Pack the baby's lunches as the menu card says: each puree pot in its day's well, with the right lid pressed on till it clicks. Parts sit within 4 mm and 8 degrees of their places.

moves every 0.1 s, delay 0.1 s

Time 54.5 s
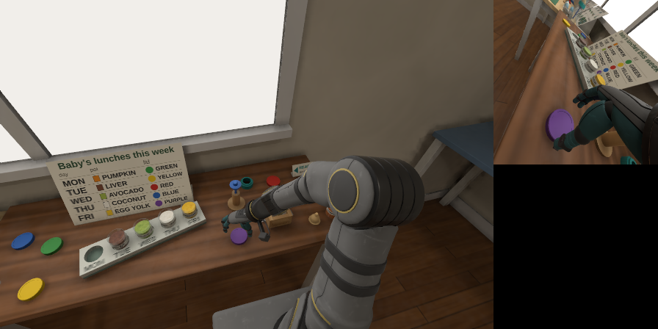C543 R493665345500600500404500527068t512499605i520580606m505580606e540557298

hold
hold
hold
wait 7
R501508501
R503516501t500502500i500499500m500498500
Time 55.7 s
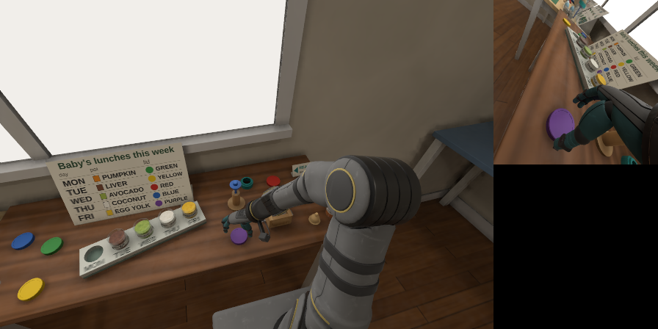C544 R493665341500600500404500528068t512499605i520580606m505580606e539556293

R503519501499500500500t500504501
R502517500t501519500i499492500m500491499
R501510500t501500500i500500499m500500499
R500505500t501512499i500494500m500493499
Rt500492499i500502500m500503501
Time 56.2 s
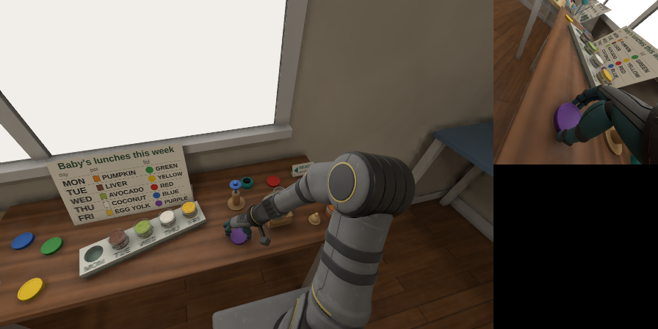C543 R493672345500600500404500527055t513508605i520575606m505575605e543561304

Rt499494499i500498500m500500501
Rt500504499i500497500m500496500
Rt501525497i499488500m500486498
Rt503541490i499481498m499480495
Rt503542487i499478497m499478494
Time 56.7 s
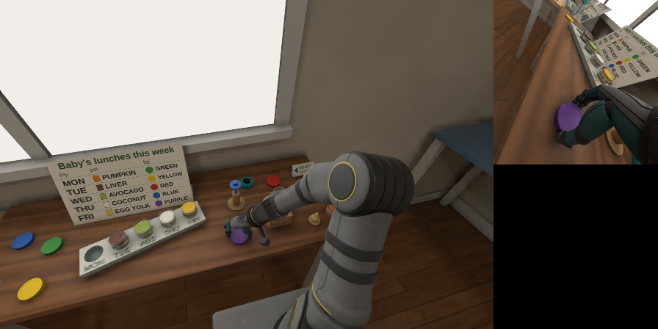C544 R493671341500600500404500528052t513508605i520572606m505573605e543560299

Rt503543485i498476495m500475493
Ri498476495m500475493
hold
Rt504544484i498477496
hold
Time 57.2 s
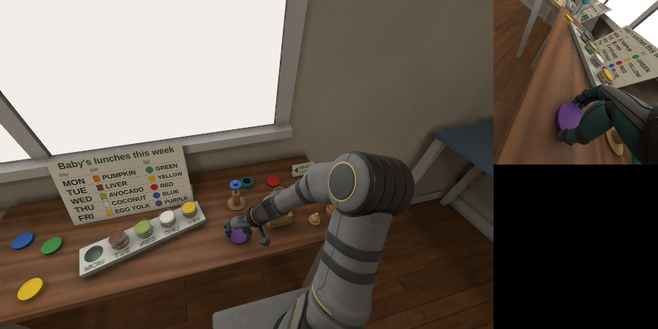C544 R493671341500600500404500528049t513509605i521570605m505572605e543560299

R500498501
R495490502500500501500
R489480505
R477471510
R467467514
R459467518
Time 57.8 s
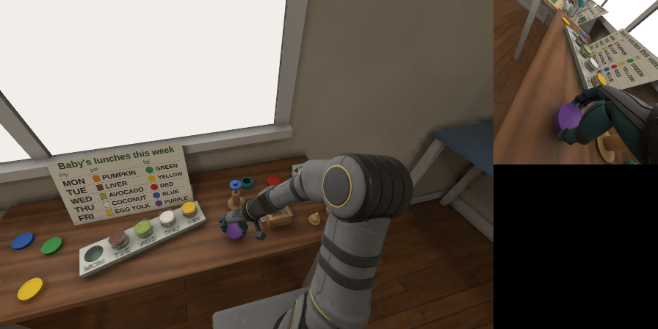C544 R488664343500600500404500528049t513509605i521570605m505572605e539557296

R456467520
R454469521
R453471523
R452476524
R451482525
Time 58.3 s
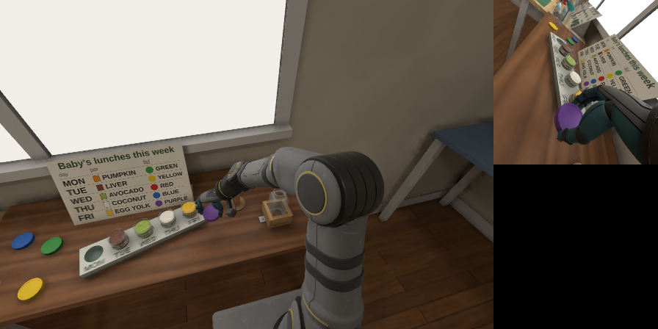C544 R469651352500600499404500528049t513509605i521570605m505572605e529556295

R452491524
R456500522
R467507517
R480511511501501501500
R491509505
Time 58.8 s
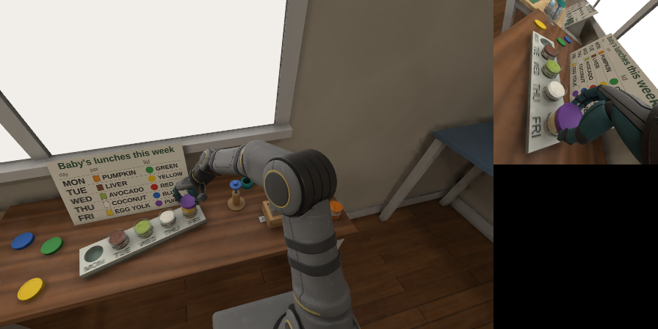C543 R450650365500600499404500527049t513509605i521570605m505572605e520564308

R497505502
hold
hold
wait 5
R501500500
R501502499
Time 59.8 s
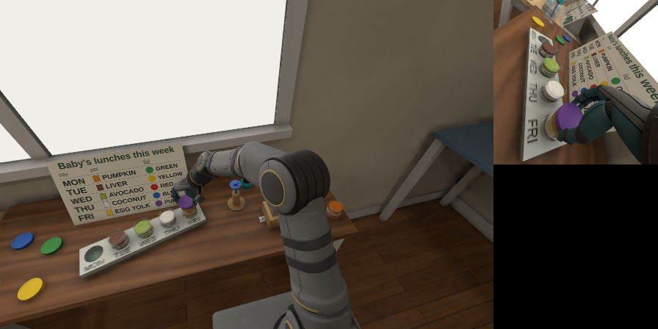C543 R449652366499600500404499528049t513509605i521570605m505572605e518566310

R501504499
R501505499
R501505500
R501505500
R501505500
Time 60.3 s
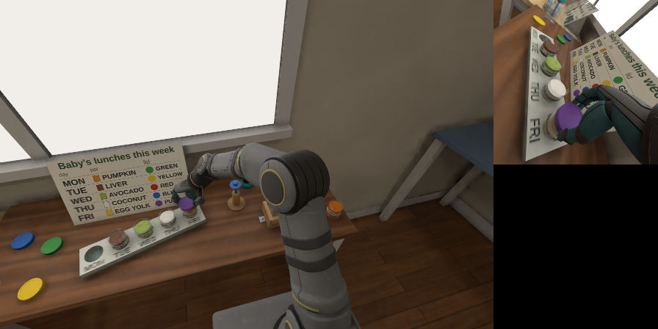C543 R449654366499600500404499528049t513509605i521570605m505572605e518566311

R501505500
R501505501
R501506501
R500505501
hold
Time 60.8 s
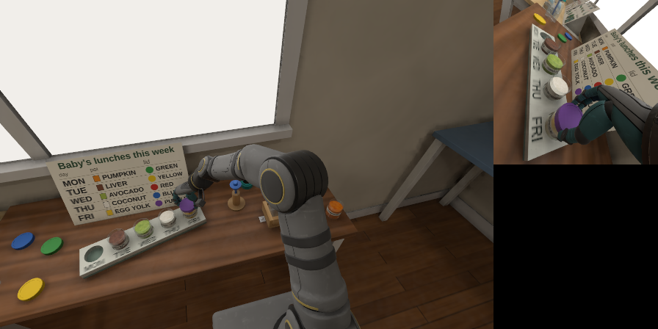C543 R449657366499600500404499528049t513509605i521570605m505572605e518567312

R500500500
hold
hold
R501502500
R501505500
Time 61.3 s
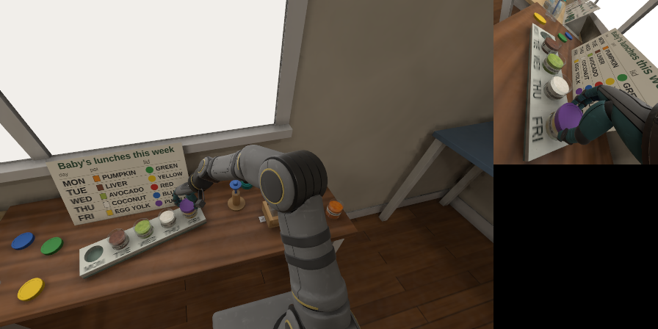C543 R449657366499600500404499528049t513509605i521570605m505572605e518567313

R501507500
R501509500t505544484i497477496m500476494
R501510500
R501511500
R501512500
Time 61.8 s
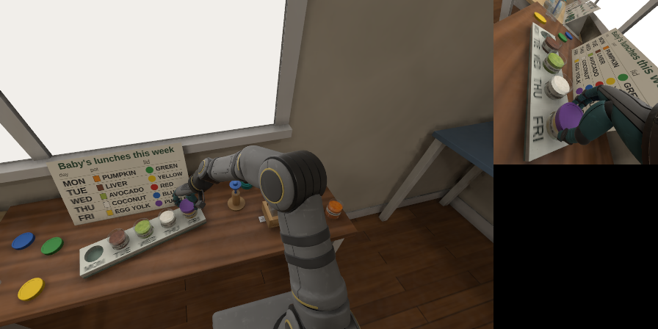C543 R448657362499600501404499528049t513509605i520570605m505572605e518567309

R501512500
hold
hold
R501505500
R501499500t502534491i499483498m500482496
R501499500500500500500t501512499i500494500m500493500
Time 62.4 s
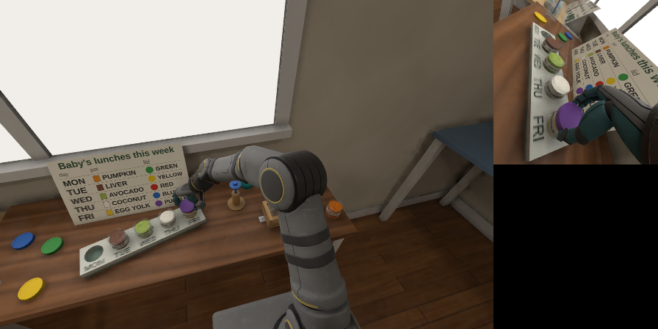C543 R448657362499600501404499528049t513509605i520570605m505572605e518567309

Rt500499500i500501500m500501500
Rt500499500
Rt500499500i499502500m500501500
R500500500t500499500i500502500m500502500
Rt500495499i500505500m500505500
Rt500492499i500508500m500509500
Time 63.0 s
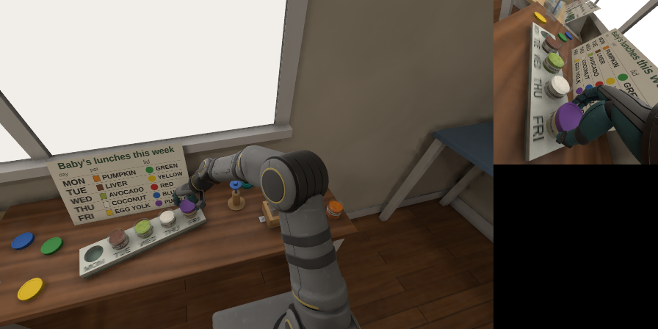C543 R449658366499600501404499528055t513506605i520574605m505575605e519568313

Rt500495500i500505500m500506500
Rt500498500i500501500m500501500
R501498501t500498500i500501500m500501500
R505489505499500499500t500498500i500501500m500499500
R510477511m500499500
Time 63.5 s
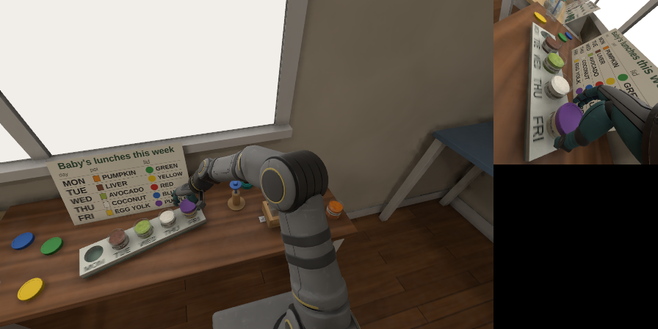C543 R449658366499600501404499528068t513500604i520580605m505581605e519568313

R518466519
R526461527500500499500i500499500
R533460533
R538463536
R542469537
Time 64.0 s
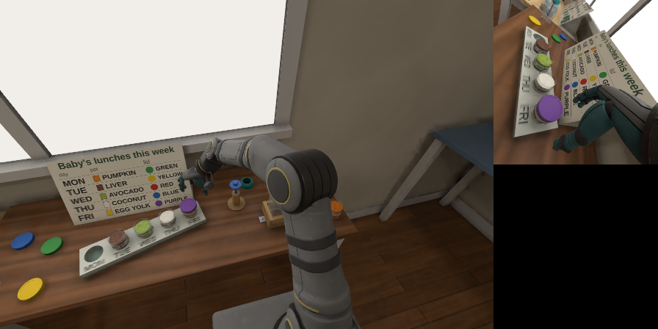C543 R457645374500600500404500528069t513498604i520580605m505581605e521565311

R546476537
R550486535
R553496533
R555506530
R555514527
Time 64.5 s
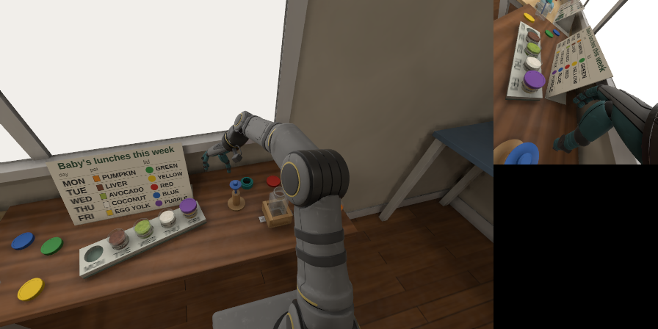C543 R477635390500600500404500528069t513498604i520580605m505581605e528568315

R555521524
R555525521
R554529519
R554531517
R552533515
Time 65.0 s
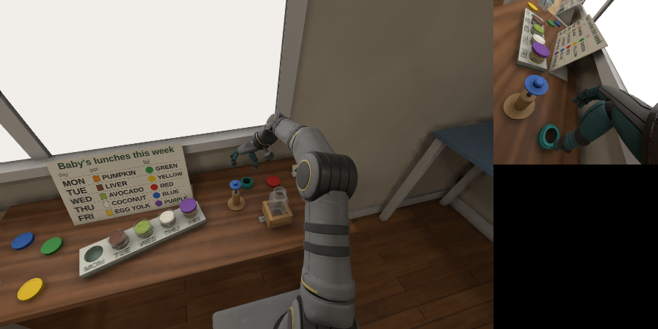C543 R500644401500600500404500528069t513498604i520580605m505581605e537576322

R551534514
R548535513
R543535512
R532530508
R520524505
